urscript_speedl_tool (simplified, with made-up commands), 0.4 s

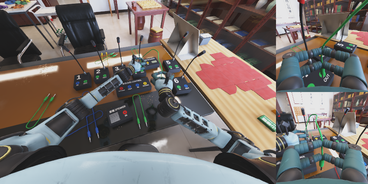R 129 370 376, 4 13 99, 100 0 -4, 0, tips 19 -6 110, 19 7 110, -19 8 109, -19 -8 109. L 30 432 577, 54 13 83, 84 4 -55, 0, tips 19 5 109, 19 -7 109, -19 -7 109, -19 7 109. Base. Head 2 56. Camera 581, 0 83 56, 100 0 0

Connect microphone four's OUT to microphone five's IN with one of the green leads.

right: speedl(in_tool([0.000, 0.000, 0.000, 0.00, 0.00, 0.00]), a=5)
right: rq_move(255)
right: set_thumb([0.000, 0.000, 0.000])
right: set_index([0.000, 0.000, 0.000])
right: set_middle([0.000, 0.000, 0.000])
right: set_ring([0.000, 0.000, 0.000])
left: speedl(in_tool([0.001, 0.000, 0.006, 0.00, 0.00, 0.00]), a=5)
left: rq_move(255)
left: set_thumb([0.000, -0.001, -0.003])
left: set_index([0.000, 0.000, 0.000])
left: set_middle([0.000, -0.002, 0.001])
left: set_ring([0.000, 0.000, 0.001])
set_base([0.000, 0.000, 0.000])
set_head([0.00, 0.00])
